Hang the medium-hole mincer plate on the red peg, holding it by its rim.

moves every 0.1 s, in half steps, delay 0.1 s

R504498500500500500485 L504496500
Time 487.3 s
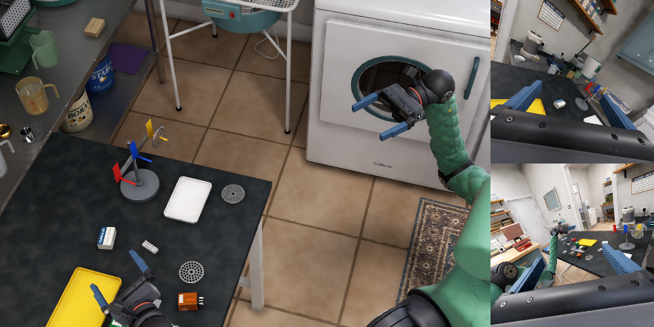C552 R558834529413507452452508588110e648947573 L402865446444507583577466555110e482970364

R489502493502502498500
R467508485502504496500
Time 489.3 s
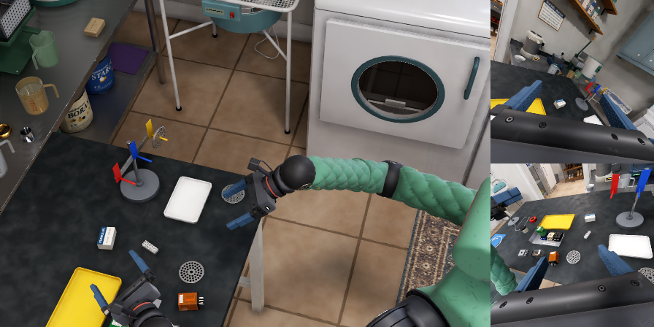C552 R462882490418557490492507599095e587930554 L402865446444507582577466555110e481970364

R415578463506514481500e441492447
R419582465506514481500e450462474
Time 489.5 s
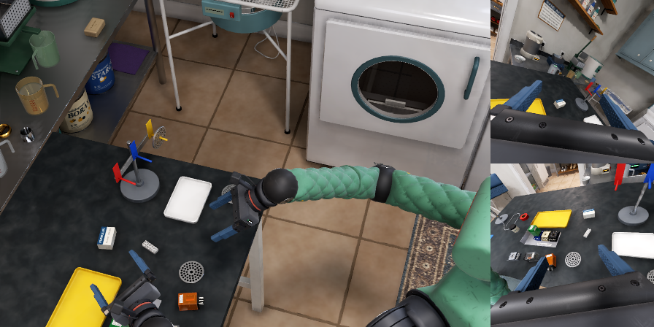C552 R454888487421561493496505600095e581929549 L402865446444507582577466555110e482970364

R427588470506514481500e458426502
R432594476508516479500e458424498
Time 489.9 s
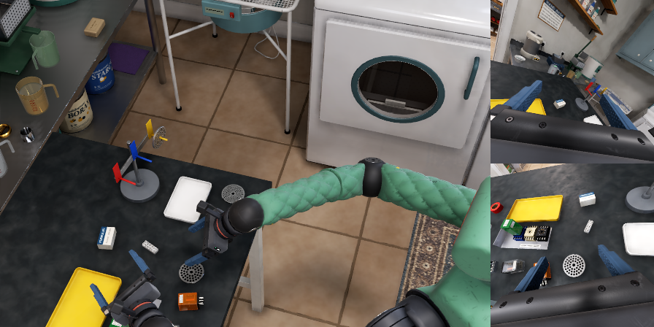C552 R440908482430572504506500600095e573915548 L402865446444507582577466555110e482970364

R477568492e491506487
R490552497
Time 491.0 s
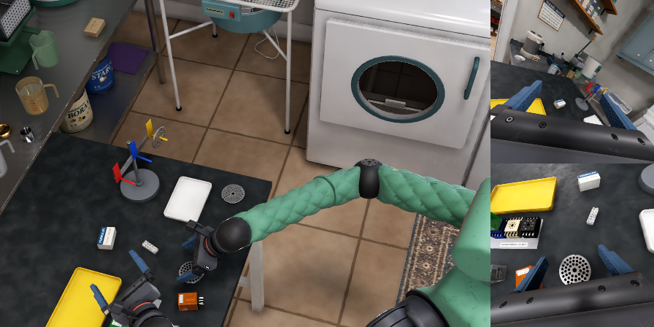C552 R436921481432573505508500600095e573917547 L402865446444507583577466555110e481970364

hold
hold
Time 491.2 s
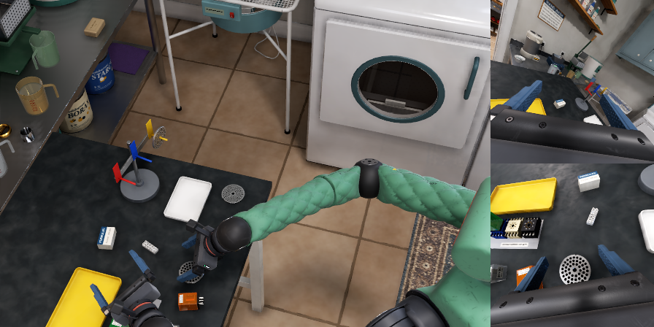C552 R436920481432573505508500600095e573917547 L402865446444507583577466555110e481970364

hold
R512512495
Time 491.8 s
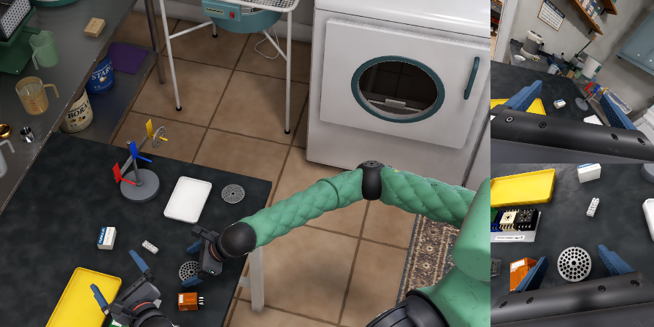C552 R440927480432573505508500600095e576921548 L403865446444507583577466555110e481970364

R504514498
R502504500
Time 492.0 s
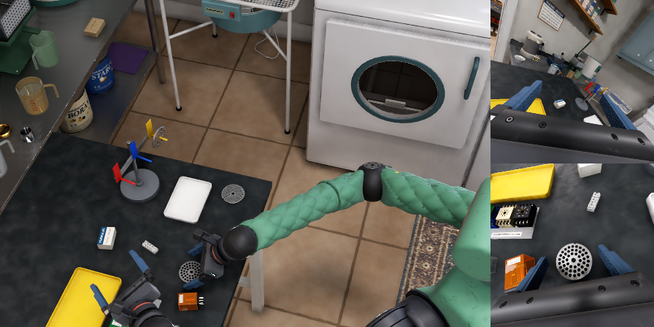C552 R440929480432573505508500600095e576922548 L402865446444507583577466555110e481970364

hold
R502498500500500500460
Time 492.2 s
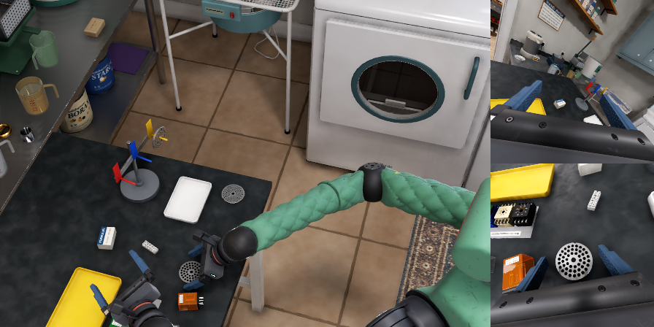C552 R440930480432573505508500600095e576922548 L402865446444507583577466555110e481970364

R504498500500500500460
R504496500500500500460
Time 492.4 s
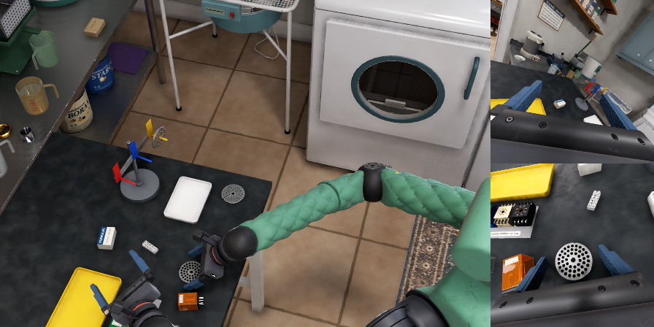C552 R440930480432573505508500600072e576922548 L402865446444507583577466555110e481970364

R502496500500500500460
R502496500500500500490
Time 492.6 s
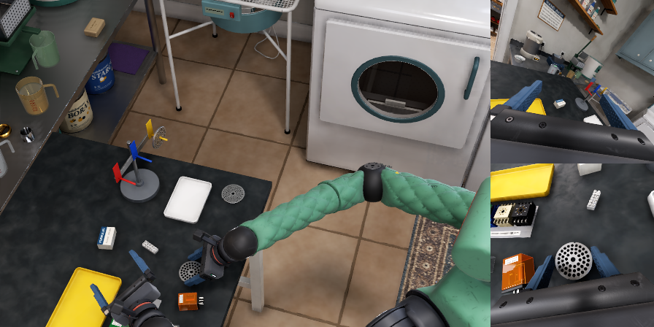C552 R440930480432573505508500600069e576922548 L402865446444507583577466555110e481970364

R502496500500500500490
R502496500500500500490
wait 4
R504476500
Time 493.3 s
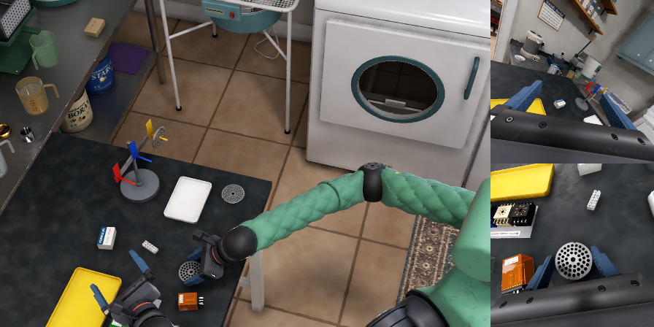C552 R440930480432573505508500600069e576922548 L402865446444507583577466555110e481970364

R502456502504498502500
R500436506514486503500
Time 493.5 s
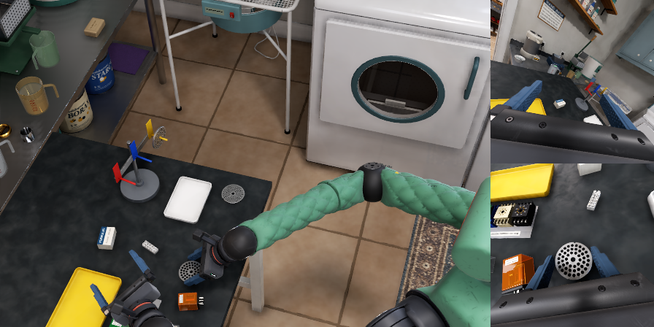C552 R440927480432573505507500600069e575920548 L402865446444507583577466555110e481970364

R497428512526470502500
R496428518538458501500
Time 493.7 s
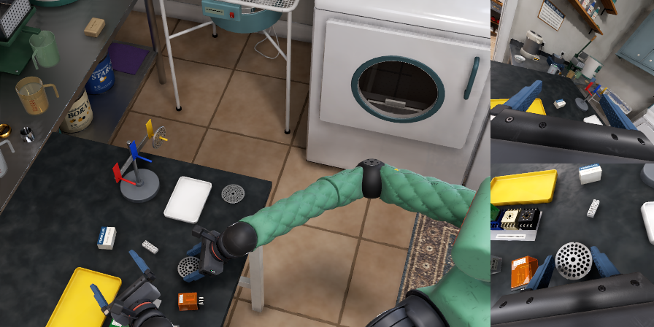C552 R439921481431572505501493600069e575913551 L402865446444507583577466555110e481970364

R496438522546452502500
R494442527550448504500
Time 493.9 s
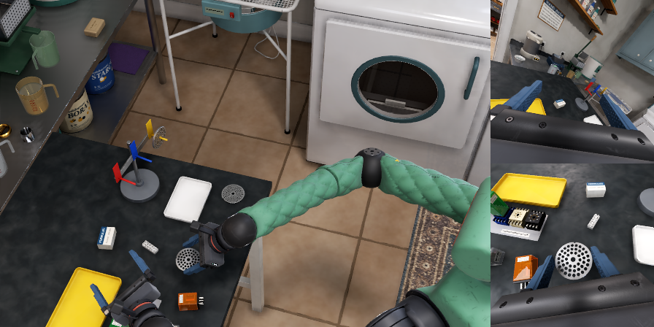C552 R438912484430571505480473594069e575903555 L402865446444507583577466555110e481970364

R492446529550450504500
R489448535552450504500
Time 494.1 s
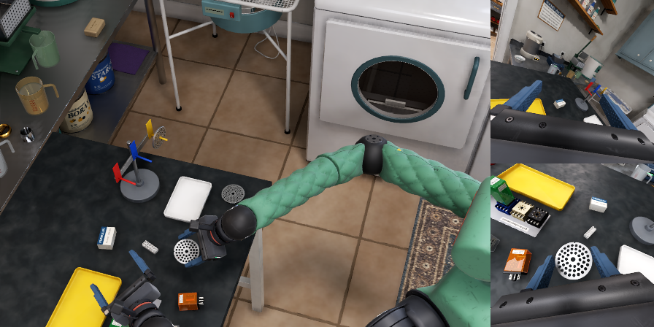C552 R437907487428569505464457583069e575893559 L403865446444507583577466555110e481970364

R487454535552450502500
R483458540552450502500
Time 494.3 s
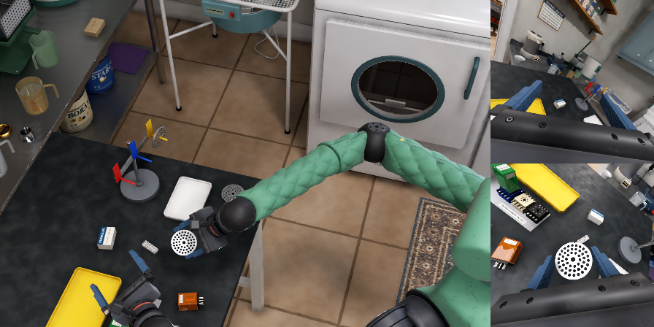C552 R436904490427568505454445570069e577883562 L403865446444507583577466555110e481970364

R483462542550452502500
R485470537540460503500
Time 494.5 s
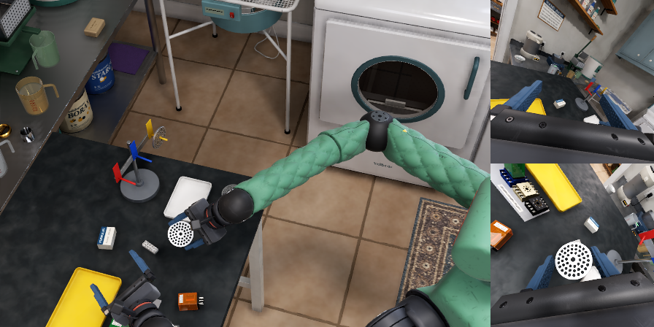C552 R434900494426567505443434548069e578875564 L402865446444507583577466555110e481970364

R490480525528472502500
R495488514516486503500
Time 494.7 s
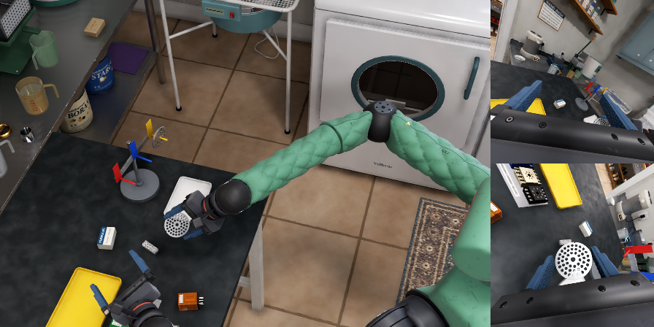C552 R432897498425566504438428531069e579871565 L403865446444507583577466555110e481970364

R500492504506496501500
hold
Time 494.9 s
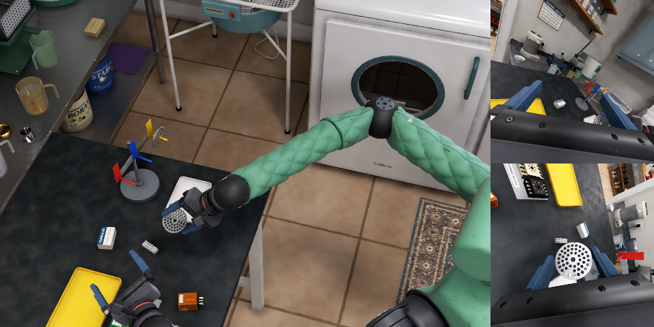C552 R432897499425566504437426525069e579870565 L402865446444507583577466555110e481970364

hold
hold
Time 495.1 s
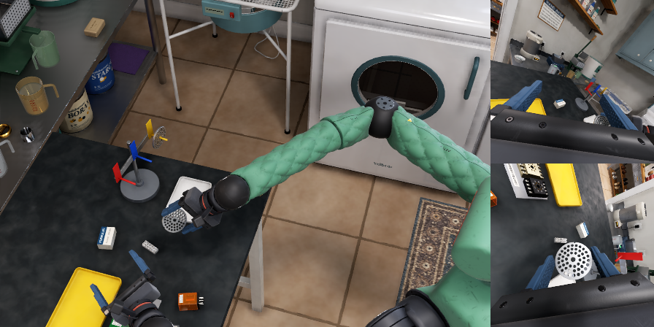C552 R432897499425566504437426525069e579870565 L402865446444507583577466555110e481970364

hold
hold
R504498498
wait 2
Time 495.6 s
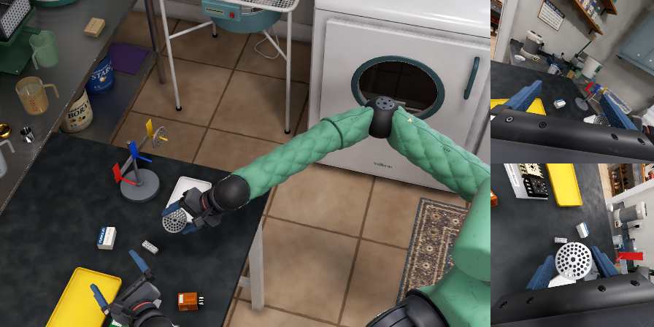C552 R432897499425566504437426525069e579870565 L402865446444507583577466555110e481970364

hold
R493492515514488501500
R482488530528474502500
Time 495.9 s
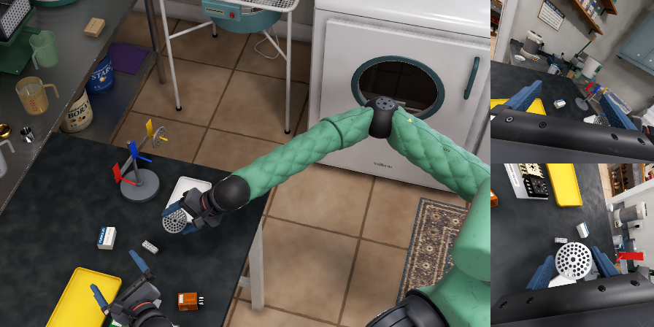C552 R432897499425566504437426524069e579869565 L402865446444507583577466555110e481970364

R472484547545462504500
R464484555555454505500
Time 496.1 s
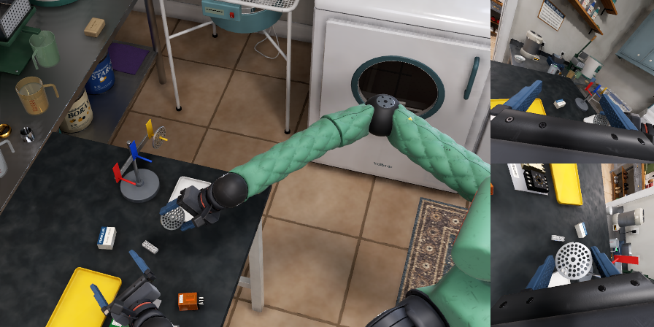C552 R429896503424565503435424507069e580864565 L402865446444507583577466555110e481970364

R459486560561450505500
R456486556560450503500
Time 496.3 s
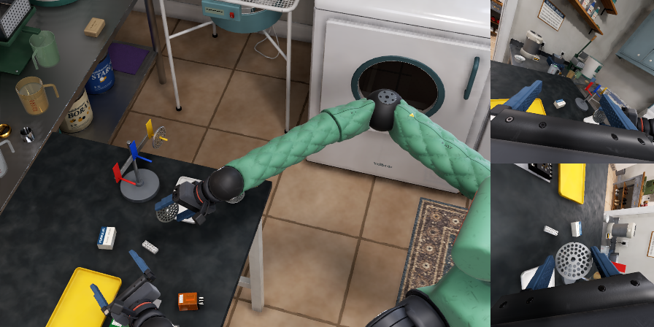C552 R425895509422563504438424479069e580859565 L403865446444507583577466555110e481970364

R458488550558452503500
R459490544557456505500
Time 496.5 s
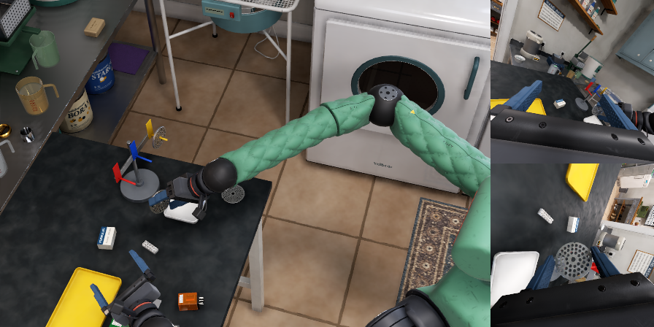C552 R419894516421561503447434447069e579854564 L402865446444507582577466555110e481970364

R457492540547464504500
R455492536534474503500
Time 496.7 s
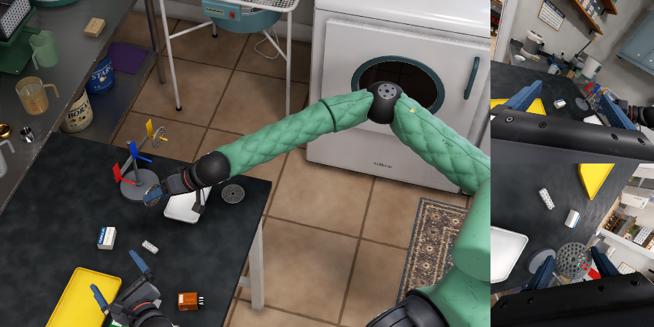C552 R415894519420560503454442432069e577851562 L402865446444507583577466555110e481970364

R460492527518486502500
R471496518
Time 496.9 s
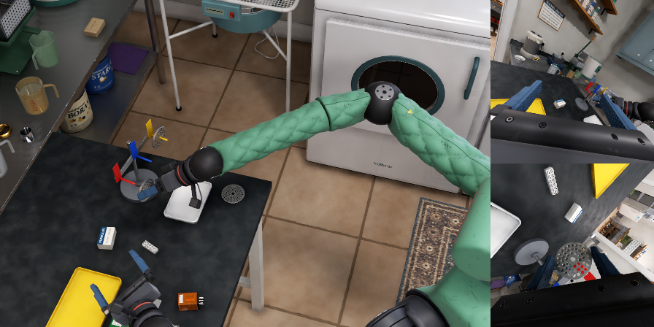C552 R410893523420559502460449423069e575851559 L402865446444507583577466555110e481970364

R487496507
hold
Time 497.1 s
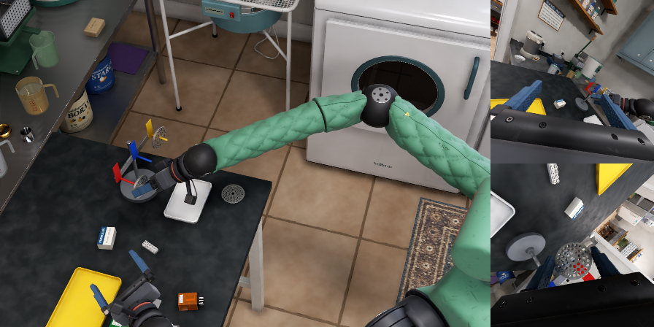C552 R407893525419559502461450423069e574852558 L402865446444507583577466555110e481970364

hold
hold
